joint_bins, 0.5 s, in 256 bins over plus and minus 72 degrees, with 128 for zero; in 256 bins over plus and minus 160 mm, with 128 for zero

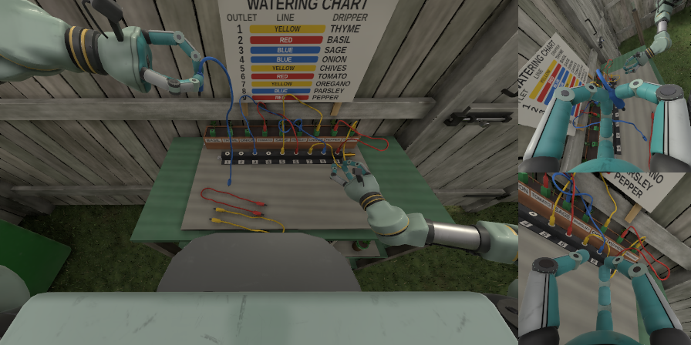R joints 44 72 -90 134 -18 -72 -144, 481 -300 162, 97 10 -23, 10 -99 0, 17, tips 0 -34 147, 8 3 147, -7 3 146. L joints 106 64 -86 118 -50 42 -139, 447 106 483, 21 -93 -29, -98 -21 -3, 7, tips 0 25 131, 5 1 132, -5 1 132. Torso joints 426. Base. Head 0 53. Camera 99 0 633, 60 0 -80, 0 -100 0

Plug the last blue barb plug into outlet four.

128 128 128 128 128 128 128 30 128 128 128 128 128 128 128 128 128 130 127 129 127 128 130 130 32 128 128 128 128 128 128 128 128 128 128 128 128 128 128 128
